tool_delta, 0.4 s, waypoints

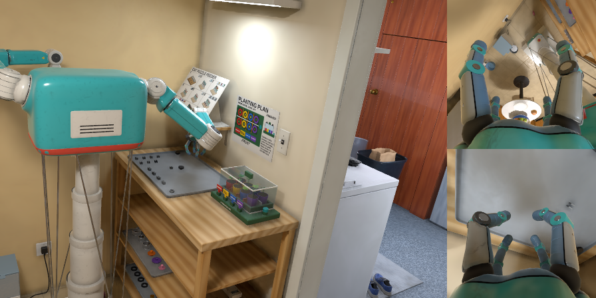R -62 726 2011, 1 100 0, -24 0 97, 51, tips 0 -32 123, 32 0 123, 0 33 123, -32 0 123. L -755 507 1896, 0 100 0, 85 0 53, 126, tips 0 73 123, 73 0 123, 0 -73 123, -73 0 123. Base. Camera 872, 4 32 95, 99 -12 0

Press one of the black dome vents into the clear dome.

R551617565501501483499t500500500i500500500m500500500r500500500 L501500500500500500500 B500500500
